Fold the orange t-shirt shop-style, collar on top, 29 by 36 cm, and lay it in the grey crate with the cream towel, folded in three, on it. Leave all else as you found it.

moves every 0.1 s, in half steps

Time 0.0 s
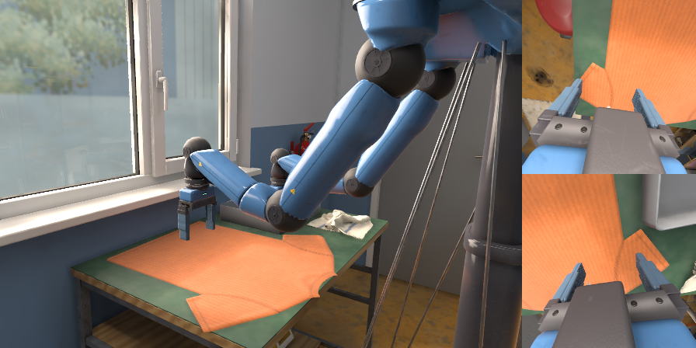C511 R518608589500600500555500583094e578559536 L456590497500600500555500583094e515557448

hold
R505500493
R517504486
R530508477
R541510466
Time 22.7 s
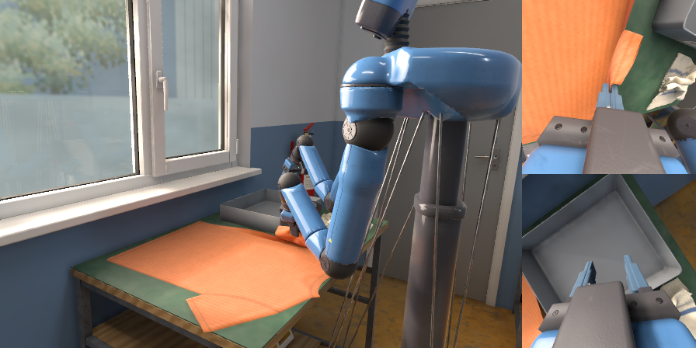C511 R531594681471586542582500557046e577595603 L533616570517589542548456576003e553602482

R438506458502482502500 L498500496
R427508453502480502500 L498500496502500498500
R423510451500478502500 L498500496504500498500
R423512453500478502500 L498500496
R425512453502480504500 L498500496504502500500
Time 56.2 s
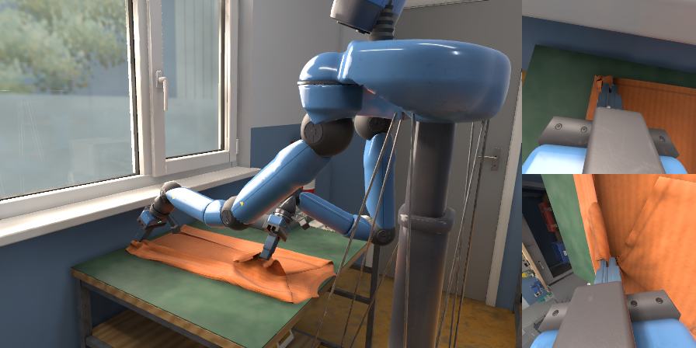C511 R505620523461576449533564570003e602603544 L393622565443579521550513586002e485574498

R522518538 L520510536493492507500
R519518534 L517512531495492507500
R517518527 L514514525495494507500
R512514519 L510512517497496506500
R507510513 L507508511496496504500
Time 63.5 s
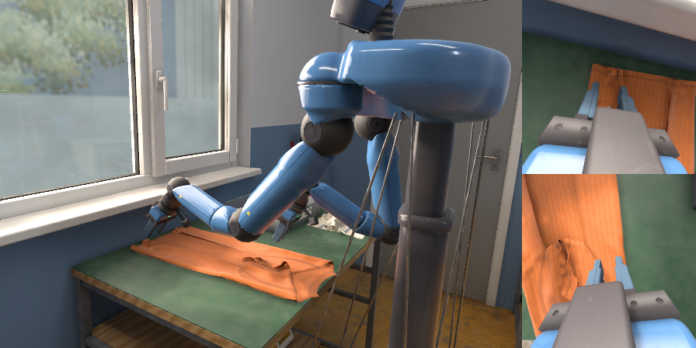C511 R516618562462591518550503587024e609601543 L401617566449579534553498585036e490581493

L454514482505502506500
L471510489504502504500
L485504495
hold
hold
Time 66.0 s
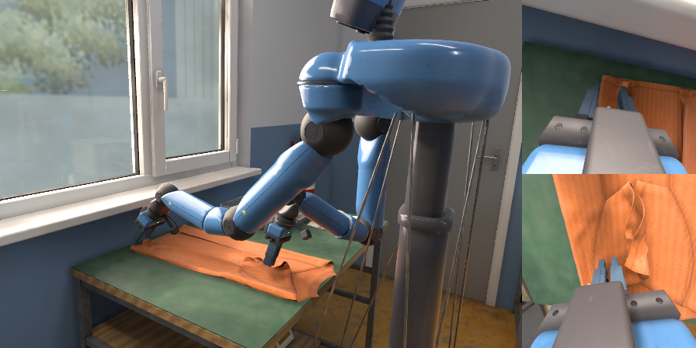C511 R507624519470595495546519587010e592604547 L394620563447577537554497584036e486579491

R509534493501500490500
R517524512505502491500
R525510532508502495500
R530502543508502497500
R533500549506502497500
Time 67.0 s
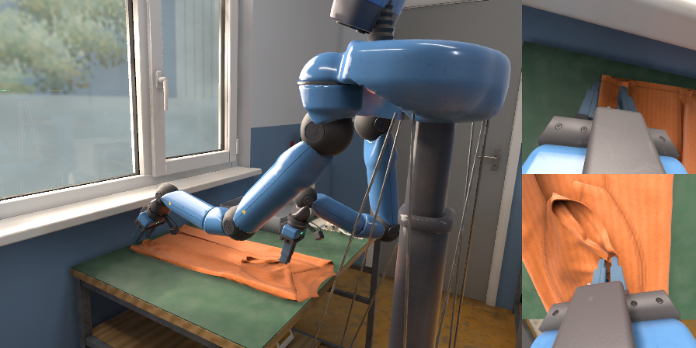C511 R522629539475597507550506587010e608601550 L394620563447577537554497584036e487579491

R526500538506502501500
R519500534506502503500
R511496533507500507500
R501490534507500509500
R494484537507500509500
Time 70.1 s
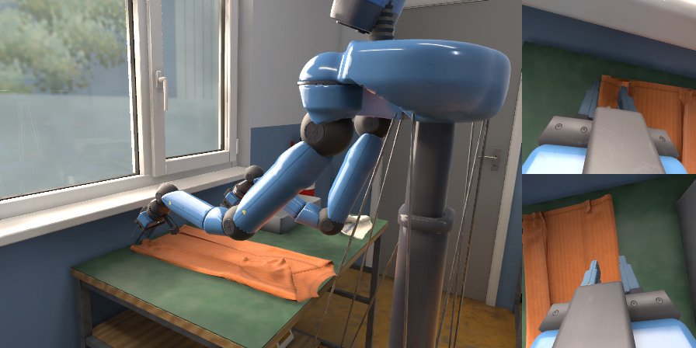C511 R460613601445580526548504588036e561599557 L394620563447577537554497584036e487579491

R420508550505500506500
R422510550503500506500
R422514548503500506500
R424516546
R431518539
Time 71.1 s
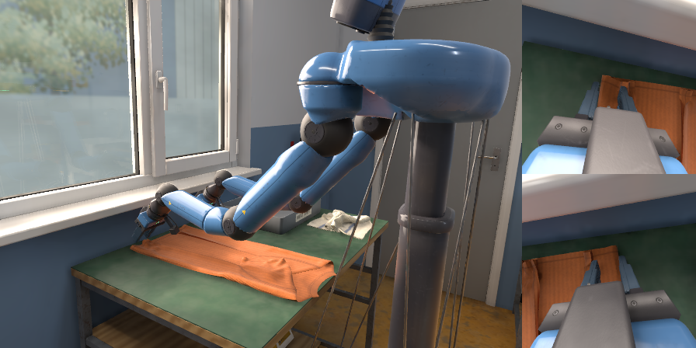C511 R430619620442576528548504588036e536584570 L393620563447577537554497584036e487579491

hold
hold
R496502502 L496502500
R492504505 L492506503502500500500
R487508509 L491510507
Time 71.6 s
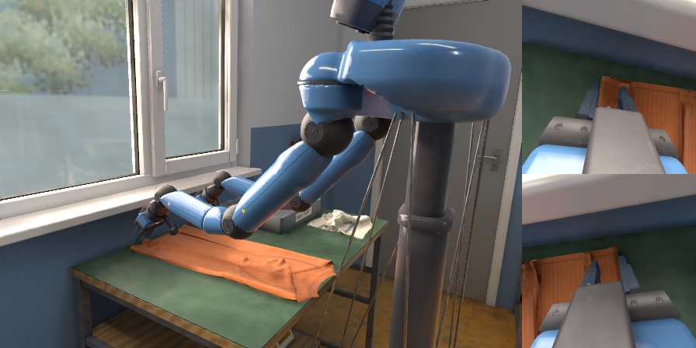C511 R428620620442576528548504588036e535583570 L392621563447576537554496584036e486579491

R483514514498498500500 L487514507502502500500
R481518516 L485520508502502498500
R479520516498498502500 L483522510502502498500
R481524514 L485522511504502500500
R485526511498498500500 L487524509
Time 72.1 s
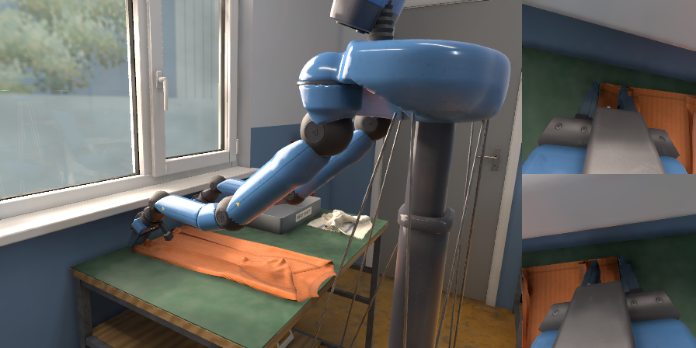C511 R423626624441576526546506588036e530577574 L388627566449576540555493583036e481574494

R487524507 L490524505
R490522505 L492518505
R494516503 L496514502
R498510500 L498508502
R500504500 L500506500
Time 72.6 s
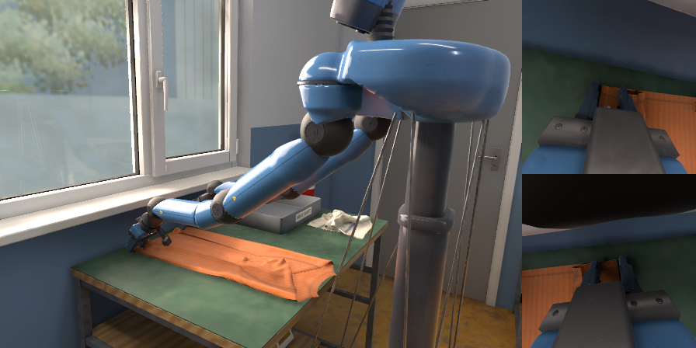C511 R421631626441576525546506589036e527573576 L386631567449576540555493583036e478570496

R500502500
hold
hold
hold
R495500494500500500464 L505500506500502498464
R493500487 L507500513
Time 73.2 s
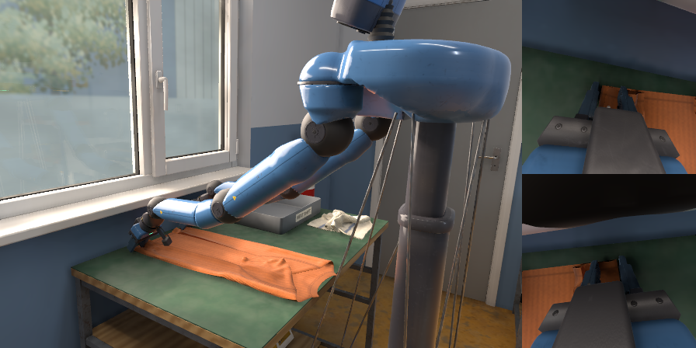C511 R420631625441576525546506589036e526573576 L387631568450576541556493583036e478569496

R490500485 L508500515
R493500487 L507500513
R495498492 L505500510
hold
hold
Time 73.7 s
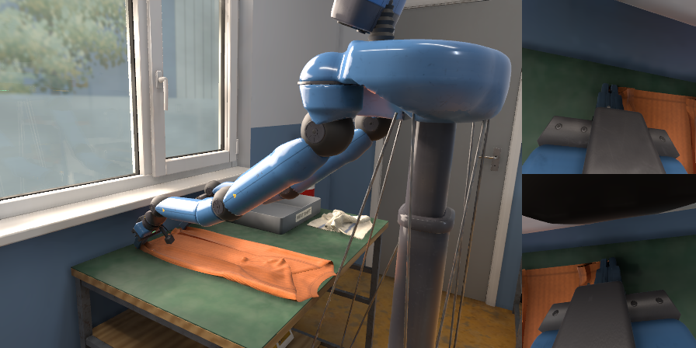C511 R419631622441576525546506589003e525572575 L388630571450576541556493583004e478568498

hold
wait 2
R504494498 L504496496
R509484493500500502500 L509486491
R517474488502502502500 L517474488500500502500
R523462486502502502500 L523462486500498504500
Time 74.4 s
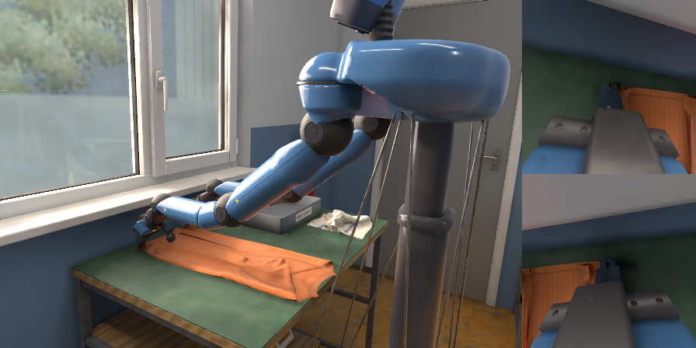C511 R421627621440576526546506588003e529577573 L390628569449576541556493583004e482573495

R531452483502502504500 L530452481500498504500
R534446481504502504500 L534444479500498504500
R534444481504502504500 L534442481501498506500
R534444481505502506500 L534442481501498508500
R534444481507502505500 L534444481503498508500
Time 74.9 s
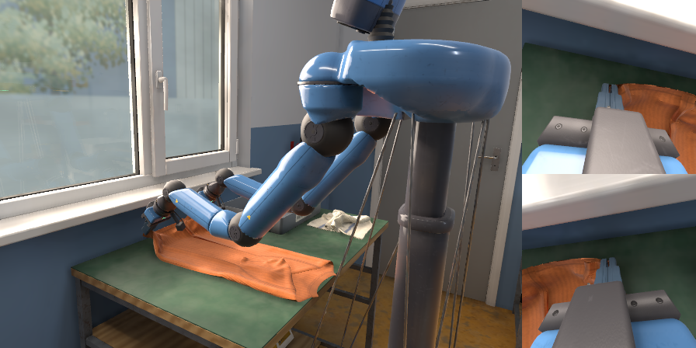C511 R430613616438572530548505588003e539586567 L399613564445573540554495584004e492584489

R534444481507502505500 L532444481503498508500
R534442481507502505500 L532442481501498510500
R534444481507502505500 L534442481501498510500
R534446479507502505500 L536444478503498508500
R536446478507502507500 L536446478503498508500
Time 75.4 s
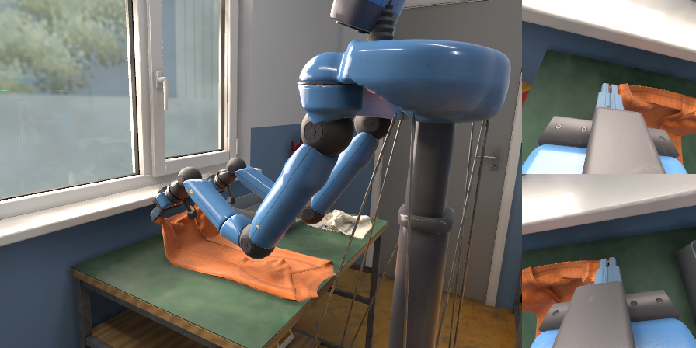C511 R440598610434567535549503587003e546592562 L409597558438567541553498585004e499590485

R536446480507502507500 L536446478503498510500
R536448478507502507500 L536446478503498510500
R532454481507502507500 L532452481503498510500
R529462483505502506500 L527460483503498508500
R521472488504502504500 L521472488502498504500
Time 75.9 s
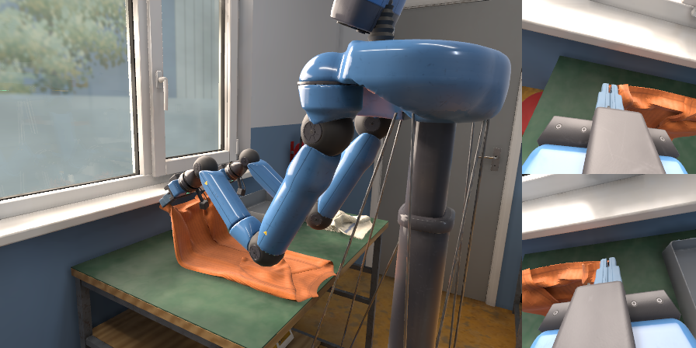C511 R449584604431560540550501586003e552595559 L418584552432561541552500585004e505594481

R513480493 L513482493502498504500
R506490497 L506490497
L502496500
hold
hold
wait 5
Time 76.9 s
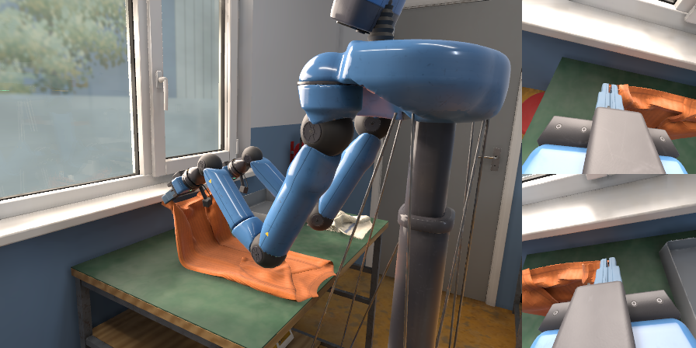C511 R451582604430559541551500586003e552595558 L420582551431559542551500586004e506594481

B497500500
B489500500
B478500500
B468501500
B459501500
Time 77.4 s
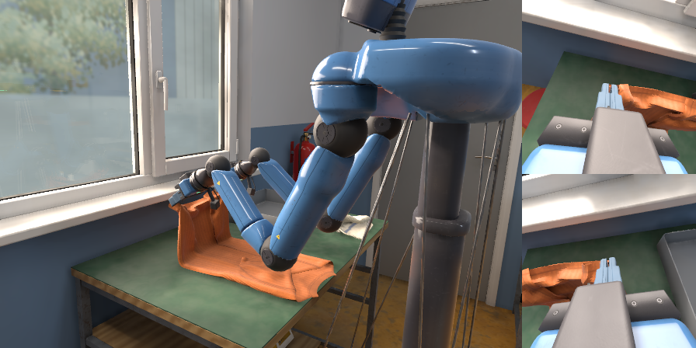C511 R460582598431559541551500586003e560595554 L429582546431559541551500586004e514594477

B451500500
R504496498 B444500500
B440501500
R504498500500500502500 B437501500
R502498498 B434501501
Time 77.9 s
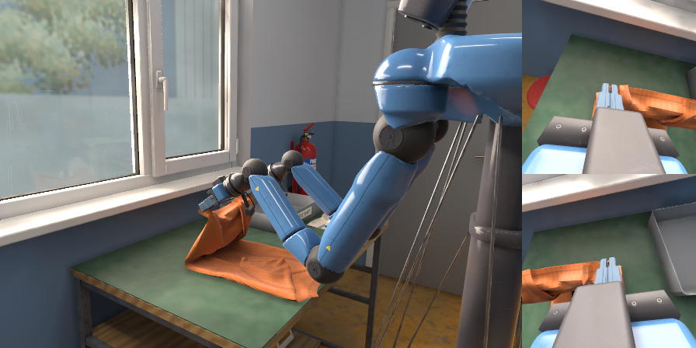C511 R489582582430559541551501586003e587596538 L458582529431559541551500586004e540594461

B433501501
B435501500
B438501500
B442500500
B448500500
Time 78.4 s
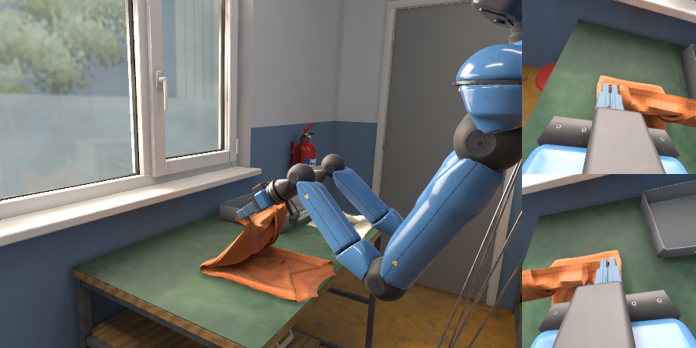C511 R519582564430558541551501586003e617596520 L488581511431559542551500586004e571594443

B455501500
B463501500
B472500500
B483500500
B493500500
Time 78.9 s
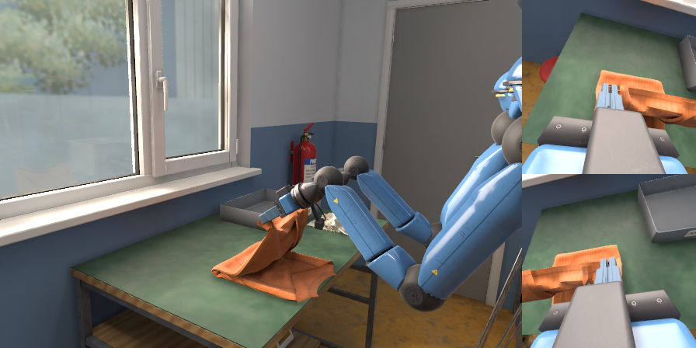C511 R533581555430558541551501586003e633596511 L502581503430559542551500586004e587594433

hold
hold
hold
hold
hold
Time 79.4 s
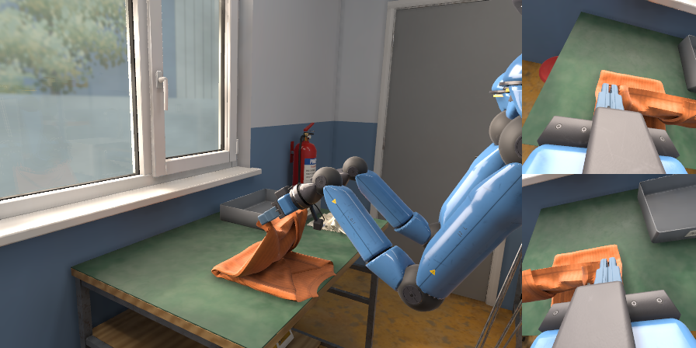C511 R532582556430559541551501586003e633596511 L501581504431559541551500586004e587594433

hold
hold
hold
hold
hold
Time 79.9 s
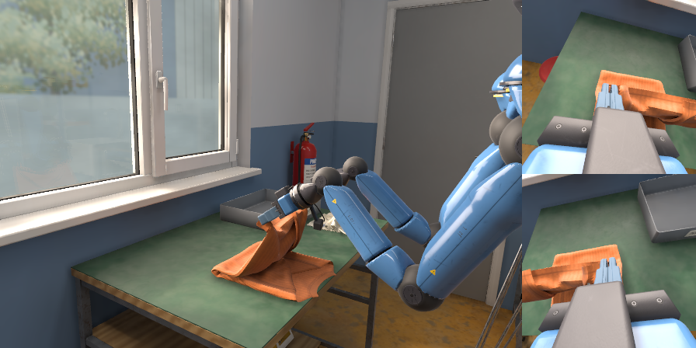C511 R532582556430559541551501586003e633596511 L501582504431559541551500586004e587594433

hold
hold
R504504498502500502500 L504504498500500502500
R508510495502500504500 L508510495502500504500
R513516493505500508500 L515516492505500508500
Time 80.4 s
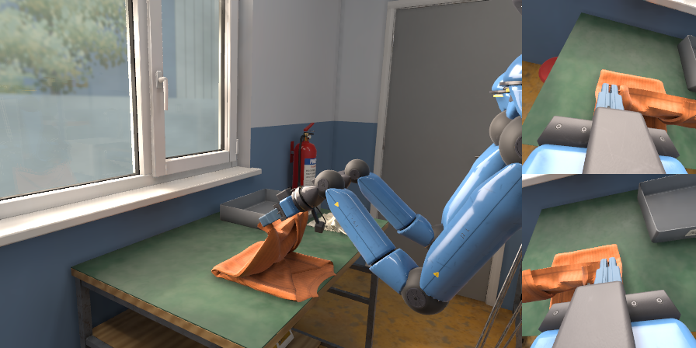C511 R533583555429557541551501586003e635597510 L502583503430557542551500586004e589595432

R519520490507500509500 L519522490505500512500
R523528488507500513500 L523528488507500513500
R525530488510500515500 L525530488510498515500
R527532485510500515500 L527532487510498515500
R525532486510500515500 L527532485508500515500
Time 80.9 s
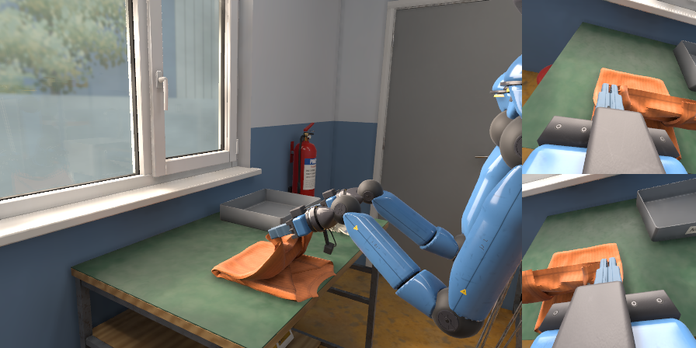C511 R539592552422544545551500586003e651602504 L509591500423544545550500586004e600601421

R525532488510500515500 L525532486508500515500
R525532486510502515500 L523532486510500515500
R523532486510502515500 L523532486510500515500
R523532488509500513500 L523532486508500515500
R523532488507500513500 L523532488508500515500
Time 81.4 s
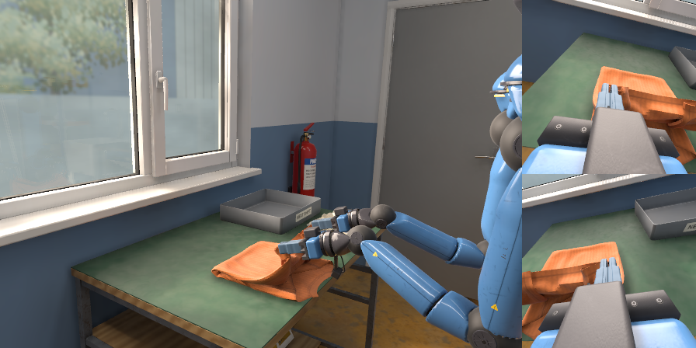C511 R546601548418529549551500586003e667604499 L515600496417529548551500586004e612604409

R523530488508500515500 L523532488510500515500
R523530488510500515500 L523532486510500515500
R523530488510500515500 L523530486510500515500
R521530488510500515500 L521530488510500515500
R521530488510500515500 L521530488508500515500
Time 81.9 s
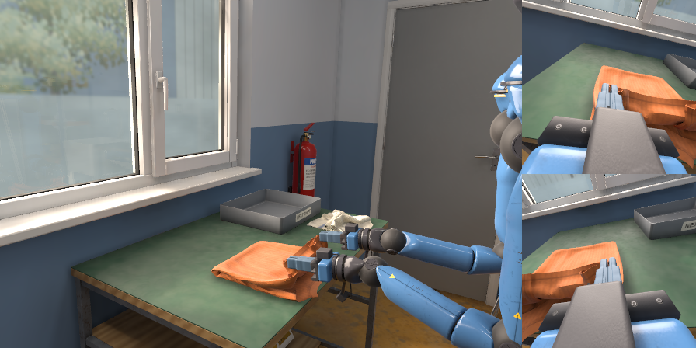C511 R552609545415512551551500586003e679603496 L521609492414512550551500586004e619604400

R521528488507500513500 L521528488507500513500
R519526488507500511500 L519526488507500511500
R519524490507500511500 L519524488507500511500
R519526490507500513500 L519524488507500513500
R519524490507500513500 L519524488507500513500
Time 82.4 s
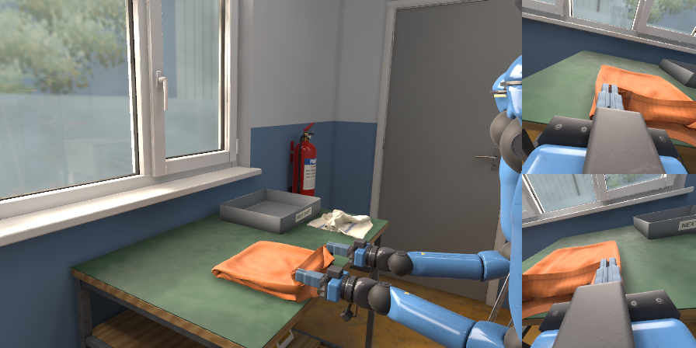C511 R557617541414499551551500586003e684602495 L527616489414499551551500586004e622603395

R521524488507500513500 L519526488507500513500
R521524488507500513500 L521526488509500513500
R519520488507500513500 L521522488507500513500
R517516488507500513500 L517516490507500511500
R513512491505500510500 L514510495505500510500
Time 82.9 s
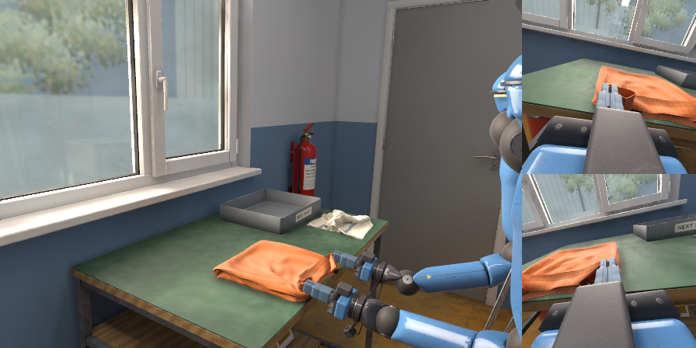C511 R563623538415485550551500586003e686602495 L532622486415485550551500586004e623603393

R508508495503500506500 L510508497503500506500
L504504498502500504500
hold
hold
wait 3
R502500500500500500540 L502500500500500500540
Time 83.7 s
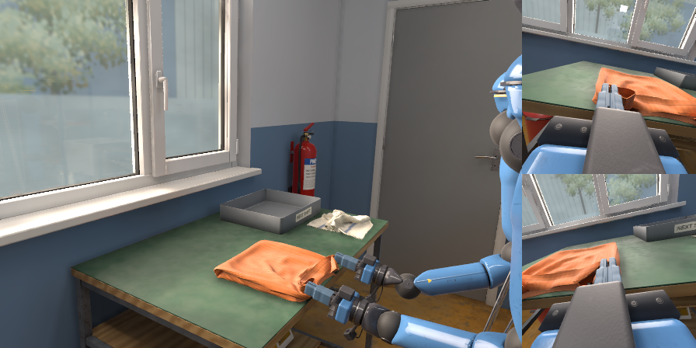C511 R563623538415483550551500586003e686602495 L533623486415482550551500586004e622603394

hold
hold
hold
hold
hold
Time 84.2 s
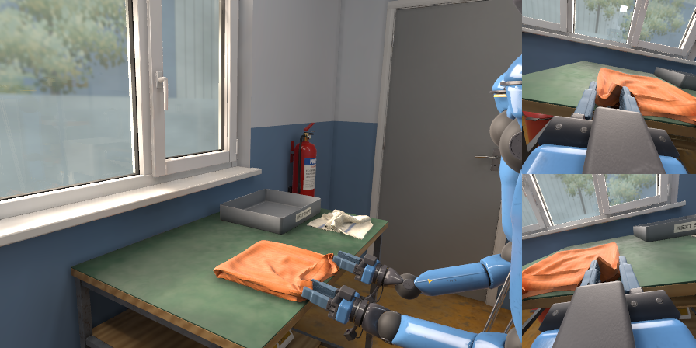C511 R563623538415483550551500586043e686602495 L533623486415482550551500586044e622603394

hold
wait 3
R502500498 L502500498
R514500495 L509500489500500498500
R527498491500500498500 L520498480498500496500
R535496487497500494500 L530496475497500494500
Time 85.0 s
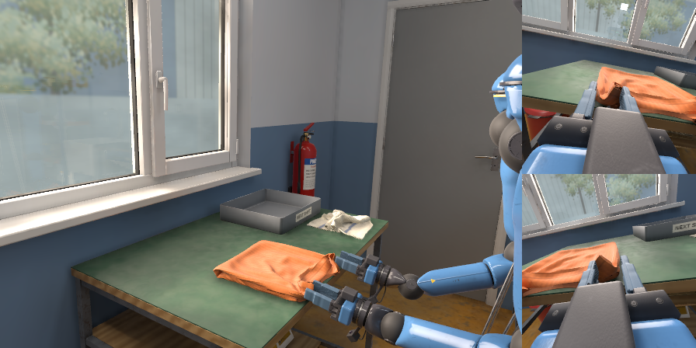C511 R566623537415484550551500586043e689601495 L535623483415484550551500586044e624602391

R535490487495500490500 L530490473495498490500
R527478491490502485500 L522478480490498485500
R517466492488502481500 L515466489490500481500
R509462493488500481500 L510462495490500481500
R504464496490498483500 L506462497490500483500
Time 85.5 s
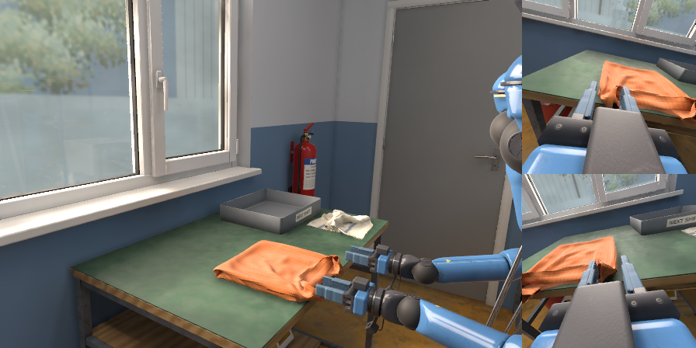C511 R573617534414501551551500586043e700598494 L541617479413501550550499587044e628600380

R502464498490500485500 L502464500490500485500
R502464500490500483500 L500466500490500483500
R500466500490500481500 L498466500488500481500
R496466500490500481500 L498464502488500481500
R492464501488500477500 L497462506488500479500
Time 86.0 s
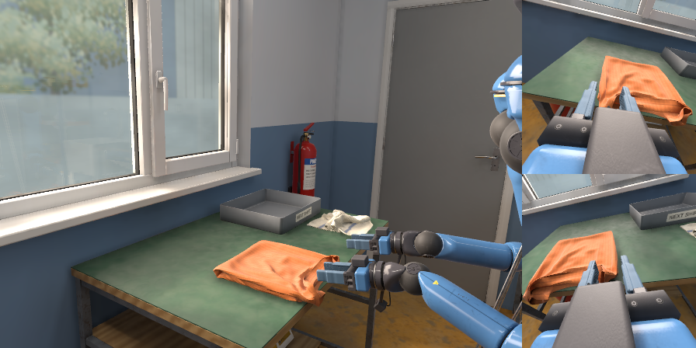C511 R573607534416519550551500586043e702598494 L541607479415520549550500587044e629599380

R490464501486500477500 L495462509486500477500
R488466499488498479500 L493466509486500479500
R490474499490498483500 L493474509490500483500
R492482501493500487500 L495482509493500487500
R494488501495500492500 L496486504495500492500
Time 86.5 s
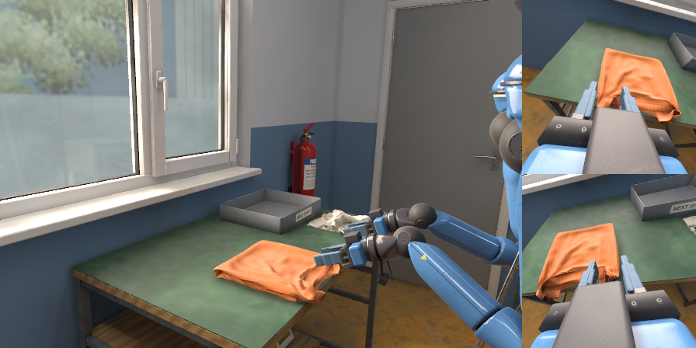C511 R570599534421539547551500586043e692601494 L539599481421540546550500586044e625602389

R496492500
L500498500
hold
hold
R496502498498500496517 L498500496500500498500
